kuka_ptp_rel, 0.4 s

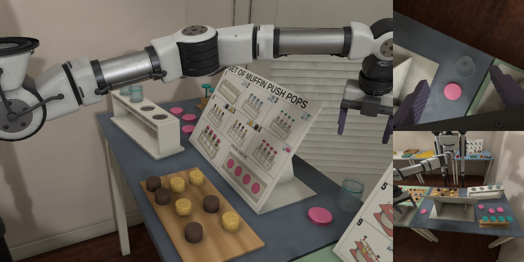R joints 1 101 96 41 91 91 105, 925 -228 207, 18 12 -98, 55 -84 0, 83. Torso joints 608. Base. Camera 268 -636 550, 43 78 -45, 88 -48 0

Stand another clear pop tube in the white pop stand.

PTP_REL {A1 -1.44, A2 -6.08, A3 2.64, A4 3.61, A5 2.49, A6 -6.30, A7 -2.72}
